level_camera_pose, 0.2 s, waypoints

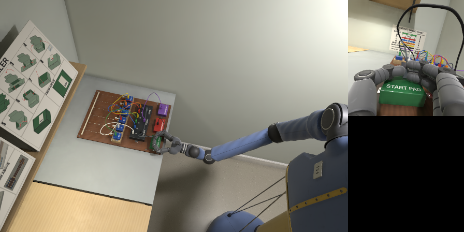R 56 1494 804, -97 -10 23, 24 -14 96, 2, tips 0 -13 158, 15 10 160, -15 12 160. Base. Camera 1557, 10 83 55, 99 -12 0
R514873451403490523524486596002t500500500i500500500m500500500 B500500500

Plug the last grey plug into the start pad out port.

R514874451403490523524487596000t500509495i500491495m500492496 B499500500
